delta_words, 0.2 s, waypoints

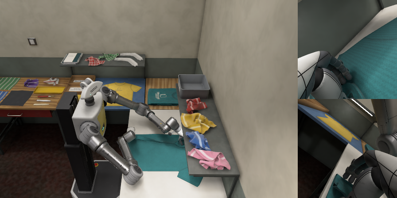R -159 1455 1377, 0 97 26, 1 -26 97, 40, tips 14 22 134, 25 79 135, 6 79 136, -11 79 132. L 304 1449 1280, 11 99 -4, -93 12 34, 40, tips 14 -23 134, 25 -79 135, 6 -79 135, -11 -79 132. Base. Camera 1485, 0 61 80, 100 0 0

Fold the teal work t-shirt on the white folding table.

R near 2 tipnear 1 open 1t500499500i501501500m500500500r500500500 L left 1 near 1 tipaway 0 open 1t500500500i500499500m500500500r500500500 B500500500
